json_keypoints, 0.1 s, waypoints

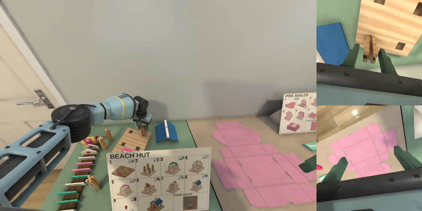R 324 -468 333, 1 -1 -100, 1 100 -1, 110. L 615 149 103, 0 0 -100, 19 98 0, 46. Base. Head 5 38. Camera 157 8 663, 78 7 -62, 9 -100 0
{"right": {"points": [323.5, -467.4, 452.9, 323.9, -533.1, 333.3, 324.9, -403.1, 332.5]}, "left": {"points": [615.9, 148.9, 222.6, 621.7, 181.0, 102.6, 609.3, 116.6, 102.6]}, "base": [0.0, 0.0, 0.000], "head": [0.088, 0.663]}

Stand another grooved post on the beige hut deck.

{"right": {"points": [324.2, -468.1, 453.2, 324.3, -533.1, 333.2, 324.3, -403.1, 333.2]}, "left": {"points": [614.6, 149.6, 233.6, 621.2, 182.3, 113.6, 607.8, 116.4, 113.7]}, "base": [-0.2, -0.1, 0.000]}
